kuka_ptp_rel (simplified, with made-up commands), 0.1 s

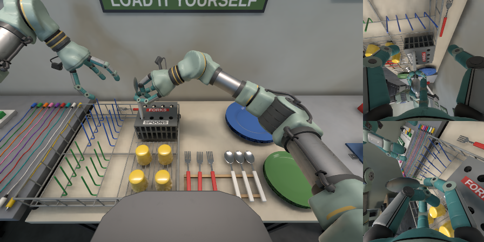R joints 76 13 -67 78 -91 61 -53, 560 161 982, 0 88 -47, 0 -47 -88, 13, tips 0 24 108, 9 4 144, -9 3 144. L joints 90 44 -65 68 -120 121 12, 597 287 1008, 8 -43 -90, 90 41 -11, 109, tips 0 63 147, 54 -31 147, -54 -31 147. Torso joints 280. Base. Head 0 46. Camera 108 2 1317, 69 0 -72, 0 -100 0

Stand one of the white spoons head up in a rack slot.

R: PTP_REL {A1 -0.33, A2 -0.25, A3 -0.49, A4 -0.45, A5 -0.25, A6 -0.07, A7 -0.33}
R: GRIP(0.1)
L: GRIP(109.7)
